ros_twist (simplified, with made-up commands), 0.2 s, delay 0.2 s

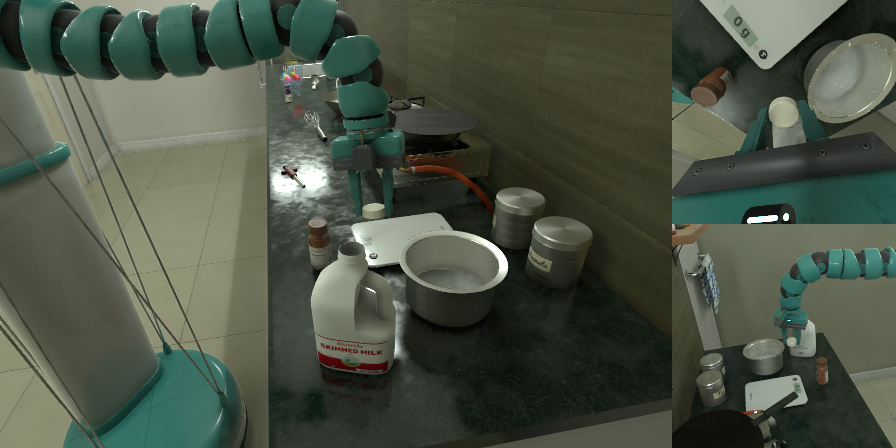R 720 131 158, 12 -12 -99, 98 17 10, 40. Camera 928 -419 485, -39 76 -52, 91 42 -7

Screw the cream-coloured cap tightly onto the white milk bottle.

twist: {linear: {x: 0.046, y: -0.114, z: 0.086}, angular: {x: -0.04, y: 0.21, z: 0.63}}
gripper: {position: 0.037}
